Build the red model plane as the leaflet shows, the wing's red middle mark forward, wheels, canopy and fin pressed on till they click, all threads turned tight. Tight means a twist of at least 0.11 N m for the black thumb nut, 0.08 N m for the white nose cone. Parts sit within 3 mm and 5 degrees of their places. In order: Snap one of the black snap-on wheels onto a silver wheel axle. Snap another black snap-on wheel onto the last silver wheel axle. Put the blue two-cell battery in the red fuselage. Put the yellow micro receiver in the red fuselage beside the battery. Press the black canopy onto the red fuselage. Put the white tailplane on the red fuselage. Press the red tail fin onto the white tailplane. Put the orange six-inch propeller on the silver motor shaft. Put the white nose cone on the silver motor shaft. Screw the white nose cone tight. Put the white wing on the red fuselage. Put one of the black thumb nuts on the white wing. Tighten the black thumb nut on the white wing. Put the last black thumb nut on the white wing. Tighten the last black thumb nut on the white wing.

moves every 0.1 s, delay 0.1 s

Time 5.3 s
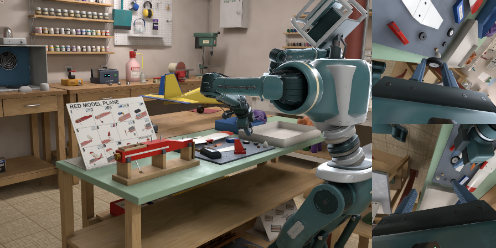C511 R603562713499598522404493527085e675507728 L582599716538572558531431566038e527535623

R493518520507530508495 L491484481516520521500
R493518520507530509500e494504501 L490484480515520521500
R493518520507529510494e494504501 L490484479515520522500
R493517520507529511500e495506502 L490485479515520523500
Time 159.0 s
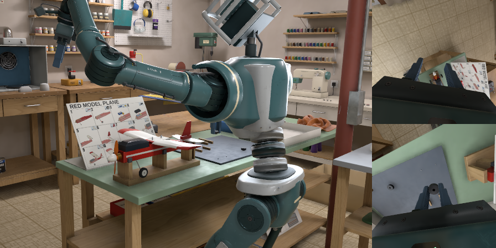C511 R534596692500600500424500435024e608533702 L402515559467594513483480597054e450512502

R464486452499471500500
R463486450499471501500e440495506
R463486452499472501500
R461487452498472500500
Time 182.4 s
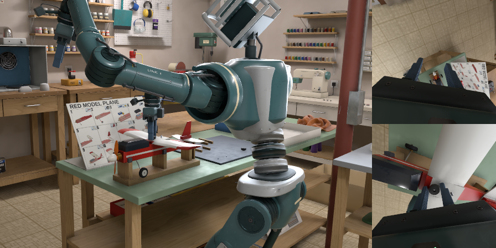C511 R468590633499600499519501598030e527533683 L402515558468594513483480597054e450513503

R500500500499441501500
R500500500499440501500
R500500500500441501500
R500500500500442501500
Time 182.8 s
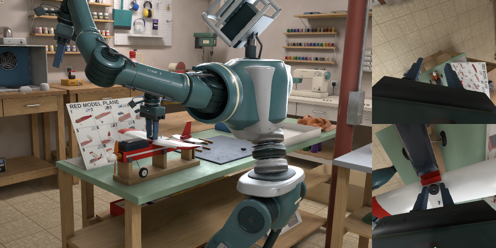C511 R468590634499600498426501568030e527533683 L402515559468594513483480597054e450513503

R500500500500442500500
R500500500500441500500
R500500500500441501500e500497501
R500500500500440501500
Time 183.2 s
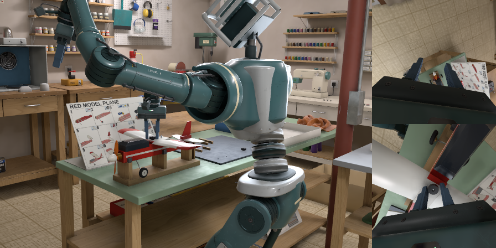C511 R468590633500600499401500486030e527534682 L402515558468594513483480597054e450513503

R500500500500441501500
R500501500500442500500
R500500500500441500500
R500500500500441501500
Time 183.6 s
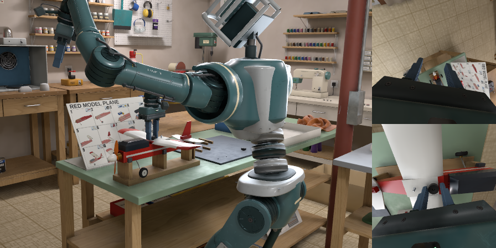C511 R468591634500600499450499413030e527533682 L402515559468594513483480597054e450513503

R500500500500450501491
R500500500500491500500
R500500500500535499500
R500500500500555499500
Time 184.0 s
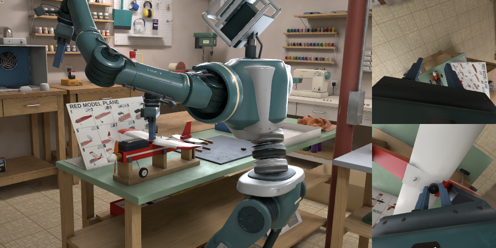C511 R468590634499600499486499401024e527533682 L402515559468594513483480597054e450513503

R500500499500559499495
R500500499500560499500
R500500500500559499500
R500500500500559499500e500497501
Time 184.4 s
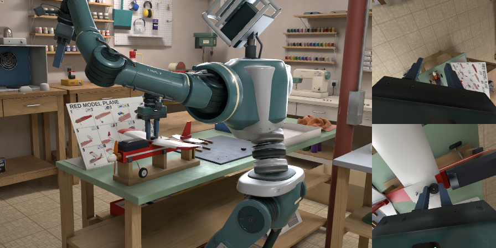C511 R468590633500600499420499440024e527534682 L402515559468594513483480597054e450513503

R500500500500559499500
R500500500501560499500
R499500500501559499500
R499500500500559499500
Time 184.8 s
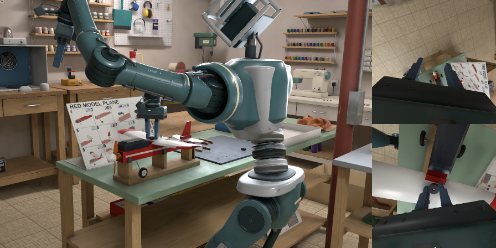C511 R468590633500600499407500536024e527533682 L402515559468594513483480597054e450513503

R500500500500559500500
R500500500500559500500
R500500500500559499500
R499500500500559499500
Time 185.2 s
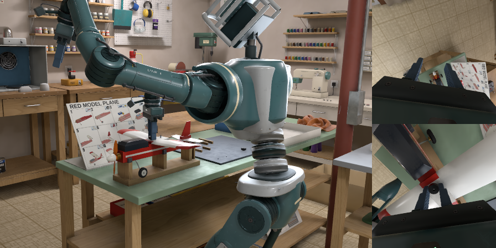C511 R468590633499600499469501595024e527533682 L402515558467594513483480597054e450513503

R500500500500559499500
R500500501501558500500e499496499
R500500501501559500500
R500500501500559500500
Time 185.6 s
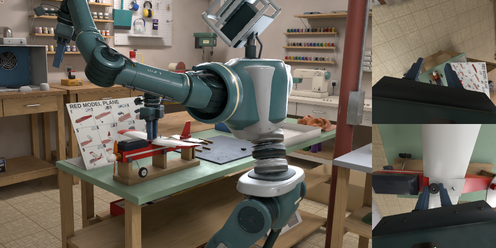C511 R468590633500600499555501583024e527532682 L402515558468594513483480597054e450513503

R500500501500559500500
R499500501500560500500
R500500501500560499500
R500500500500559499500
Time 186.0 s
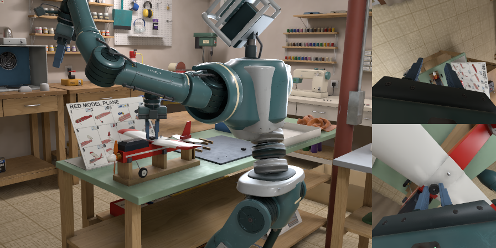C511 R468591634499600499600501508024e527532682 L402515559468594513483480597054e450513503

R500500500500555499500e499496499
R500500500500535500500
R499500500500513500500
hold
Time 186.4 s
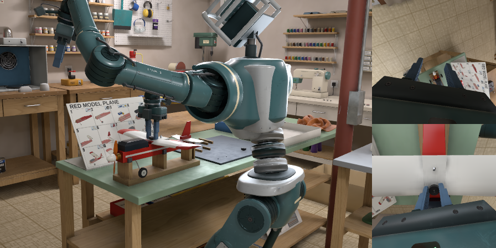C511 R468591634499600499585500448024e527531682 L402515558467594513483480597054e450513503

hold
hold
hold
R500500500500476500510
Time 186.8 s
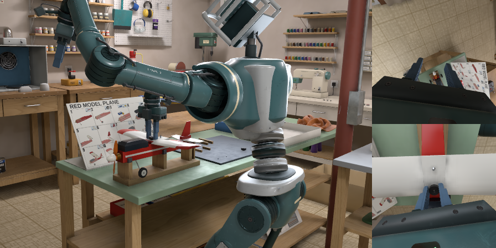C511 R468591634500600499585500447024e527531682 L402515558468594513483480597054e450513502

R500500500500452501506
R500500500500444501500
R500500500500443501500
R500500500500442500500
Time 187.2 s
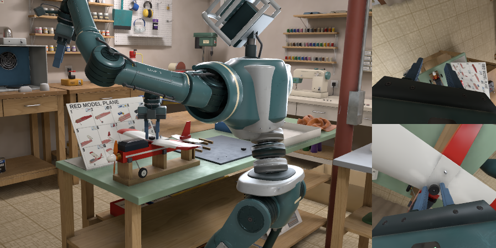C511 R468591634499600499599501513030e527531682 L402515558468594513483480597054e450513502

R500500500500443500500
R500500499500443501500
R500500500500450501491
R500500500500491500500
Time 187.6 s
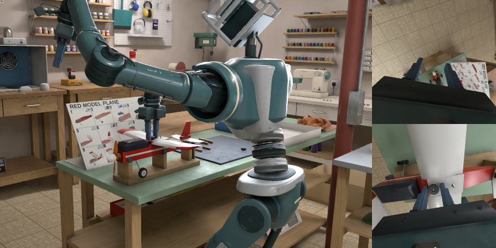C511 R468590633499600499555501584026e527532682 L402515558468594513483480597054e450513503

R500500500500535500500
R500500500500554500500
R500500500499558499495
R500500500499559499500
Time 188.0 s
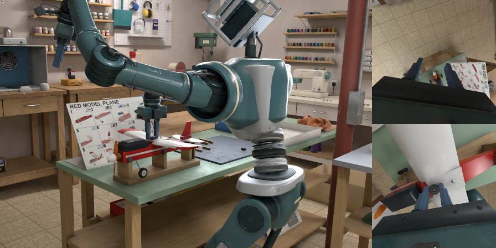C511 R468591634499600500581501558025e527532682 L402515559468594513483480597054e450513503

R500500500500559500500
R500500500500558500500e500496500 Le500500501
R500500500500554499500
R499500500500534499500
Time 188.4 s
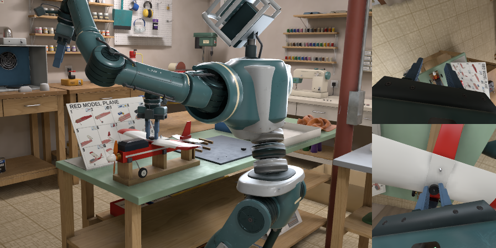C511 R468591633499600499594501465024e527532683 L402515558467594513483480597054e450513503

R499500500500513500500
hold
hold
hold
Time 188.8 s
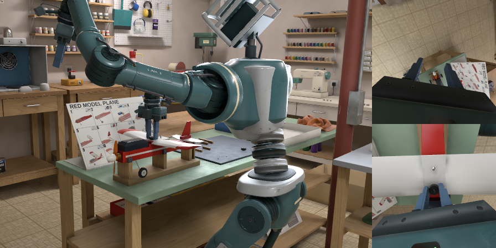C511 R468591633499600499585500447024e527531682 L402515558467594513483480597054e450513503

hold
R500500500500500500510
R500500500500500500506
hold
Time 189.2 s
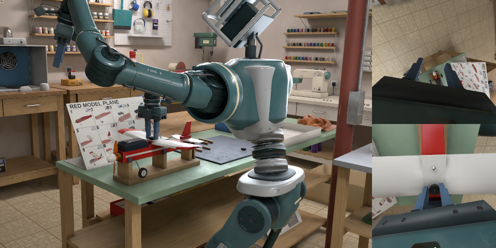C511 R468591633499600499585500447030e527531682 L402515558468594513483480597054e450513503

hold
R500500500
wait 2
R500487500
R501472501500498500500
R507457506500489500500
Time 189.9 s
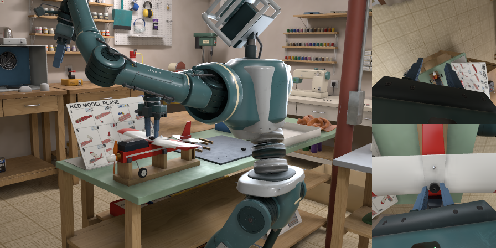C511 R468589633499600499585500447030e527530682 L402515559468594513483480597054e450513503

R515450512500480500503
R527456522500473500500
R537468530500469500500
R543483536500467500500
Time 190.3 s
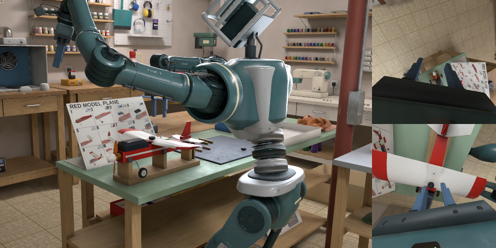C511 R477567641499600499598501478033e534521688 L402515558468594513483480597054e450513503

R546495539501467500500
R547504540500467499500
R546509540500466499503
R544513539500465500500
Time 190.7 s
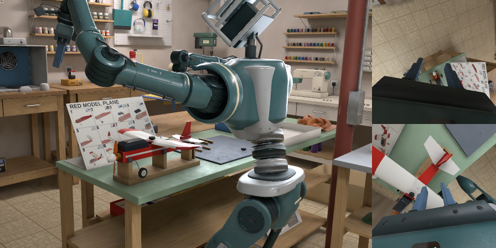C511 R496565658499600499596501528033e555522700 L402515558468594513483480597054e450513503

R543515537500466500500
R543518537500466499500
R542519537501466499500
R541520536501466500500
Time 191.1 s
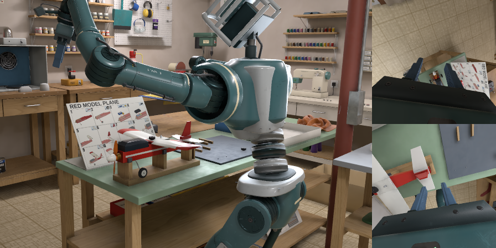C511 R515572675499600499569501572036e581529706 L402515558468594513483480597054e450513503

R540521535500467500503
R540523535500466499500
R540524535500466499500
R540526536500465500500
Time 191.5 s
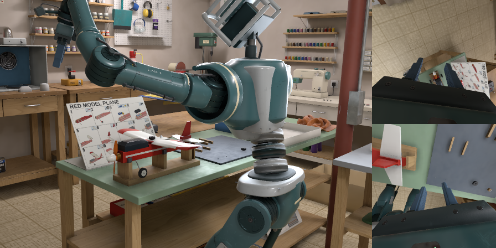C511 R532582691500600499526501597039e605533703 L402515558468594513483480597054e450513503

R540527536500465500500
R540528535500466500500
R540529535500467500500
R541531535500467500500
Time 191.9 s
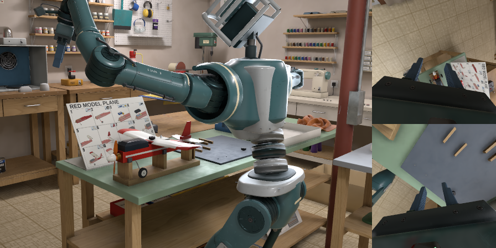C511 R550594707500600499475501597039e623533695 L402515558468594513483480597054e450513503

R540532534500468500500e519499487
R538534534500469500500e513500491
R534533530500472500500e507499496
R527529523500480500500e503499499
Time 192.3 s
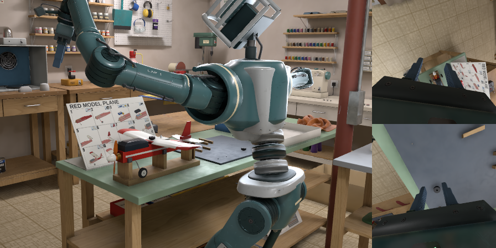C511 R567609722500600499434501575039e631532689 L402515559468594513483480597054e450513503

R517522514501488500500
R506511506501494500500
R501503501
hold
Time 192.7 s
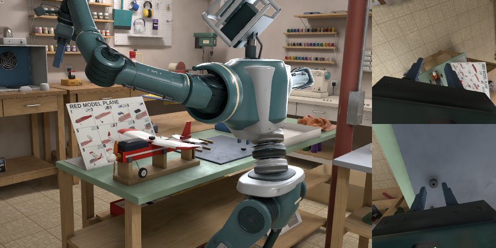C511 R573617728500600500422500563039e631532689 L402515559468594513483480597054e450513503

hold
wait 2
R501507501
R502514501
R502515500
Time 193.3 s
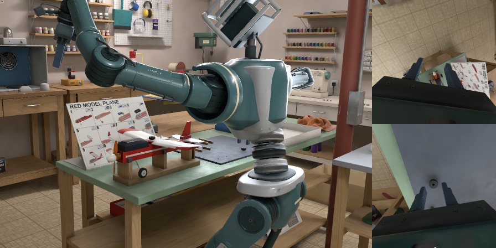C511 R573617728500600500422500563039e631532689 L402515558468594513483480597054e450513503

R501512500500500501500
R500510500
R500509500
R500505500
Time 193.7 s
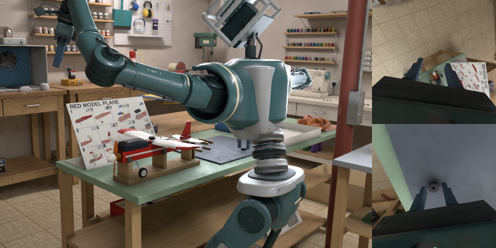C511 R574624728499600500422499563039e630533691 L402515558468594513483480597054e450513503

hold
hold
R500500500500500500461
hold
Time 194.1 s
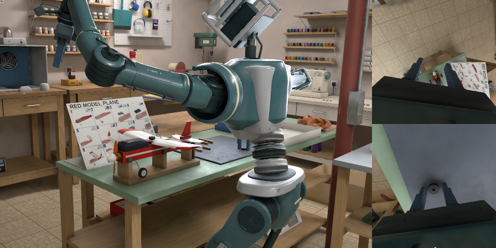C511 R574625728499600500422499563039e629533691 L402515558468594513483480597054e450513503

hold
hold
hold
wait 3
R497490496500498500500
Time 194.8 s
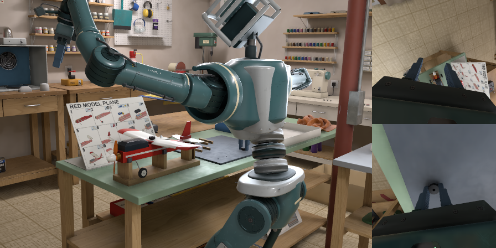C511 R574625728499600500422500563023e629533691 L402515558468594513483480597054e450513503

R493480489500495500500
R484476477500486500500
R474476466500477500500
R467476462500473499500
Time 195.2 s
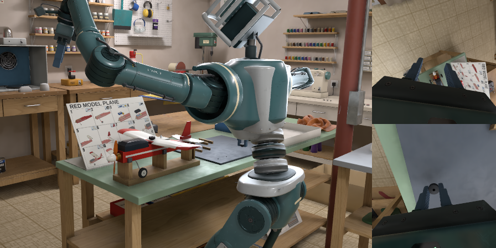C511 R570618722499600500416499554023e631532689 L402515558467594513483480597054e450513503

R463476462499472500500
R462476463499471500500
R461477463499469500500
R462479464499469500500
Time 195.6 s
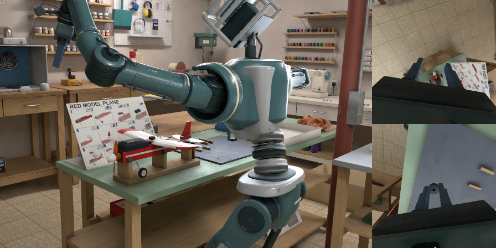C511 R557609707499600500402499520023e627533692 L402515558468594513483480597054e450513503

R462479464500469500500
R462479465500469500500e461503519
R463480465499469500500e456500518
R463481464499468500500e451500516
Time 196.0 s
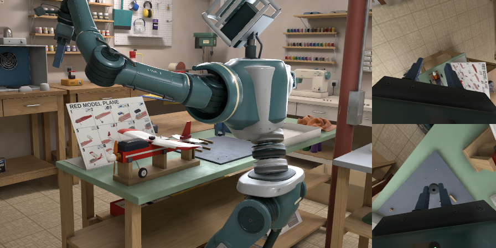C511 R538598689500600501406500467023e613535700 L402515559467594513483480597054e450512503

R465482464500469500500e450499513
R465482464500469500500
R464483462499468500500
R462484462499469500500
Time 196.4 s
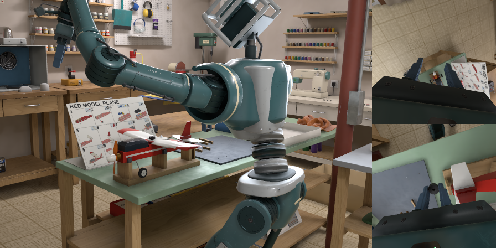C511 R523589673500600501432501426023e591535706 L402515559468594513483480597054e450513503

R461485463500469500500
R459486463500469500500
R457488464499469500500e442492485
R454490466499470500500
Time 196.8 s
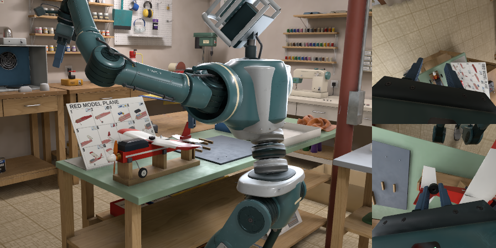C511 R508583658501600501469501405023e563533704 L402515558467594513483480597054e450513503

R451494470499471501500
R449499478499472501500
R451505486500475501500
R463511494500482501500
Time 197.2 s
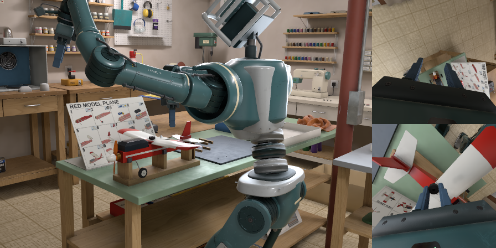C511 R487579643501600500515500401023e540531693 L402515558467594513483480597054e450513503

R478514499500490501500
R490510502
hold
hold
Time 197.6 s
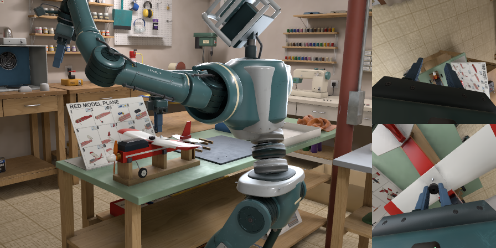C511 R473584641500600501537500407023e532533688 L402515559467594513483480597054e450513503

hold
R504502501
R507504502
R508505502500500501500
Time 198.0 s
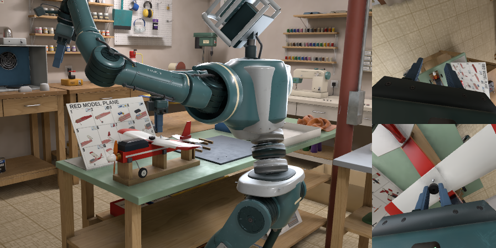C511 R474584641500600501537501407023e533533688 L402515558468594513483480597054e450513503

R507505502
R503505501500501501500
R499504500
R498504500
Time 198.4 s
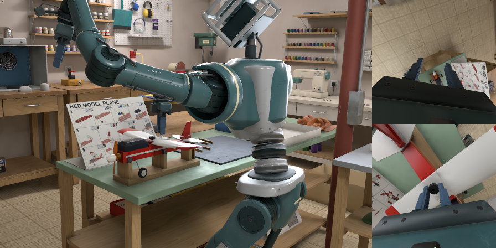C511 R476587642498600501536501407023e535535690 L402515559468594513483480597054e450513503

R498504500
R500504500
R500504500
R500503500
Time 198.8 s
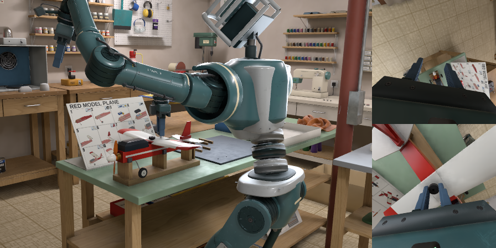C511 R476588642499600501536501407023e535535690 L402515558468594513483480597054e450513503

hold
hold
hold
R500502500
R500504500500504500506
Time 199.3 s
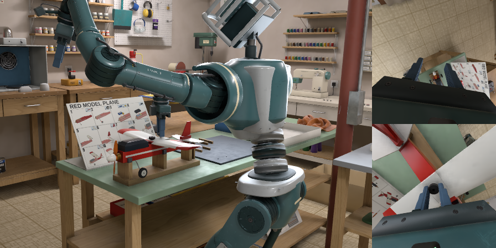C511 R476589642499600501536501407023e535536690 L402515558468594513483480597054e450513503

R500504500500524500500
R500501500500545500500
R500500500500555500500
R500500500500556500500
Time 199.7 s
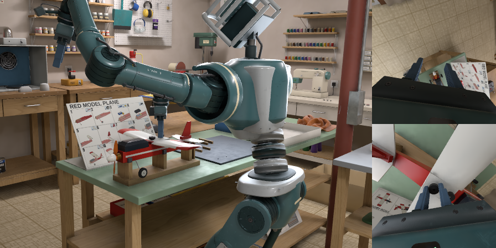C511 R476590642499600501491501400024e535537690 L402515559468594513483480597054e450513503

R500500499500557501500
R500500499500557501500
R500500499499557501500e500499500
R500500500499557501500
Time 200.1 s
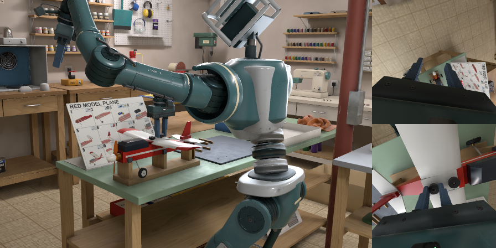C511 R476590642499600501418500442024e535538690 L402515559468594513483480597054e450513503

R500500500499557501500
R500500500500557501500
R499500500500557501500
R499500499499557501500
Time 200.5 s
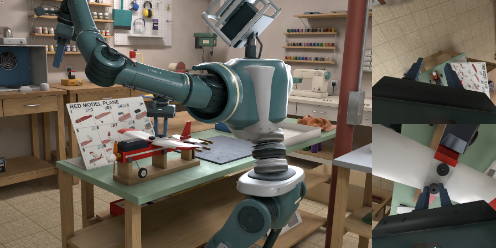C511 R476590642499600501401499514024e535538690 L402515559468594513483480597054e450513503

R499500500499557501500
R500500500500557501500
R500500500500557501500
R500500500500557501500
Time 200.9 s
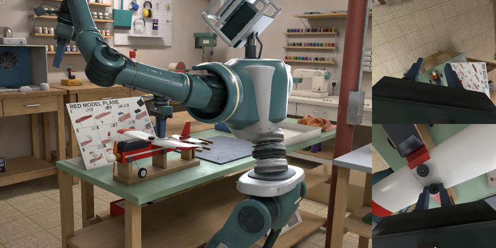C511 R476590642499600500456499590024e535539690 L402515558468594513483480597054e450513503

R500500501500558501500
R500500501500556500500
R500500501500557500500
R500500501500558500500e500500500
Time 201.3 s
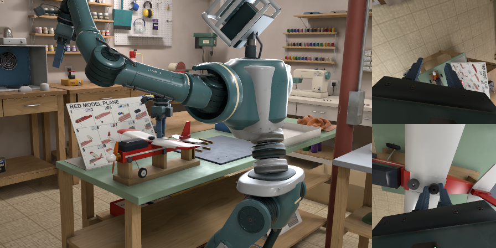C511 R476590641498600500540501592024e535541690 L402515558468594513483480597054e450513503

R500500501500557501500
R500500501500557501500
R500500501500556500500
R499500500500558501500
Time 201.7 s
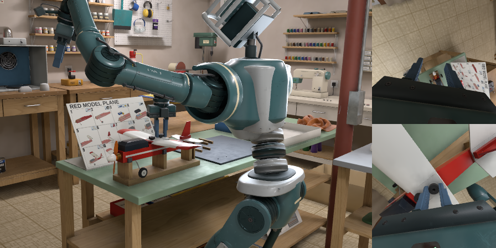C511 R476590642498600501592501540024e535542689 L402515558468594513483480597054e450513503

R500500500500558501500
R500500500499553501500
R500500500499532501500
hold
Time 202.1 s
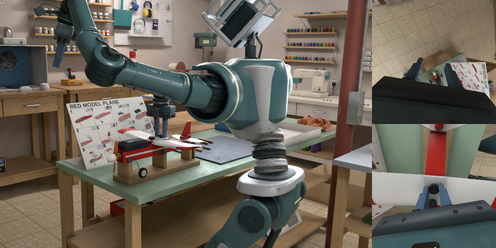C511 R476590642499600501587502452024e535544689 L402515559468594513483480597054e450513503

R500500500500502501500
hold
hold
hold
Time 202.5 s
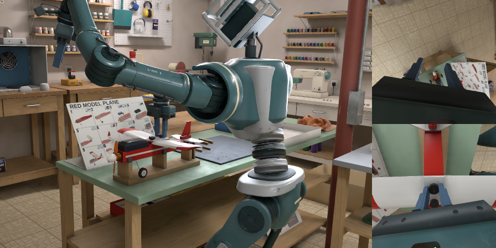C511 R476590642498600501585502448024e535544689 L402515558468594513483480597054e450513503

R500499500500475499510
R500498500500450499506
R500499500500441500500
R500500500500442500500
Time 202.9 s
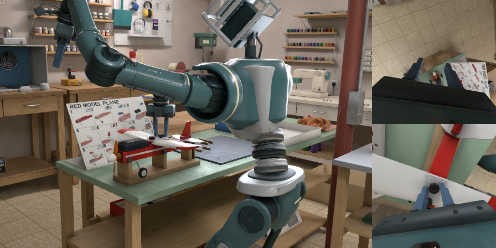C511 R476590642499600501600501493030e535543689 L402515558468594513483480597054e450513503

R500500500500441500500
R499500500500440500500
R500500500500441499500
R500500500501442499500
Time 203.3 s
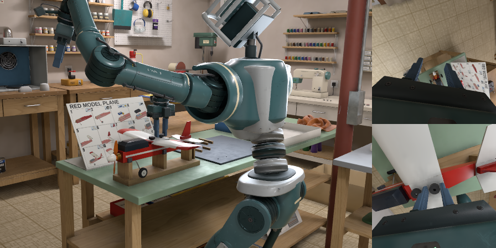C511 R476590642499600501567501574030e535541689 L402515558468594513483480597054e450513503

R500500500500441500500
R500500500500440500500
R500500500500441500500
R500500499500441500500
